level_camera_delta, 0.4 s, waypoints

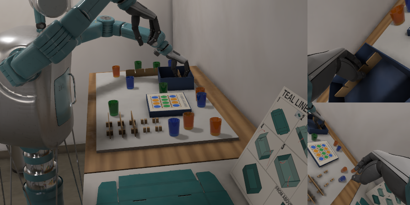R -37 259 1312, 1 100 0, 93 -1 37, 14, tips 15 32 125, 21 61 125, 4 61 125. L 115 557 1887, 4 100 2, -100 4 6, 13, tips 15 -33 125, 21 -62 125, 4 -60 125. Base. Camera 613, -1 34 94, 100 3 0

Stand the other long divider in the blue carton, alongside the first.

R500507496499500500499t500500500i500500500m500499500 L499494500500500500501t500501499i500500500m500499500
